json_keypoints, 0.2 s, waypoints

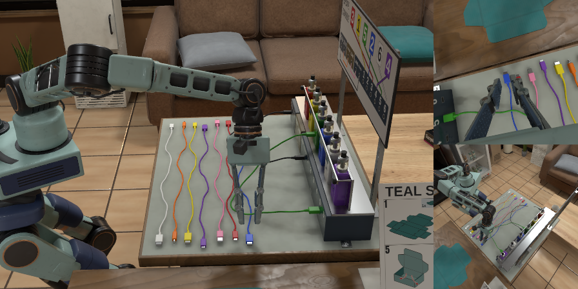R 374 -497 845, -21 -37 -91, -88 48 0, 24. Base. Camera -139 -1312 1623, 40 75 -52, 87 -49 -3
{"arm": {"points": [399.2, -453.1, 954.3, 393.6, -507.8, 845.4, 355.2, -486.6, 845.6]}, "base": [0.0, 0.0, 0.000]}

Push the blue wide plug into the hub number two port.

{"arm": {"points": [394.3, -462.6, 946.2, 387.5, -517.9, 837.7, 349.4, -496.1, 837.8]}}
